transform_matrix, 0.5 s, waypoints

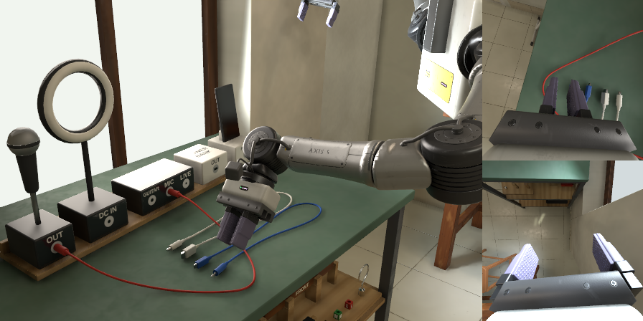R 352 -448 359, 32 30 -90, 85 -51 13, 94. L 572 479 79, 35 58 -74, 82 -57 -6, 20. Base. Camera 526 1212 529, 4 -92 -38, -100 -4 0
right matrix: 0.413 0.853 0.320 0.352 0.808 -0.505 0.304 -0.448 0.421 0.132 -0.897 0.359; gripper: 0.094
left matrix: 0.452 0.820 0.350 0.572 0.585 -0.569 0.578 0.479 0.673 -0.057 -0.737 0.079; gripper: 0.020
base: 0.000 0.000 0.000

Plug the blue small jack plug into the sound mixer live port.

right matrix: 0.413 0.853 0.320 0.351 0.807 -0.505 0.305 -0.448 0.421 0.132 -0.897 0.359
left matrix: 0.393 0.857 0.332 0.580 0.657 -0.515 0.551 0.452 0.643 0.001 -0.766 0.067
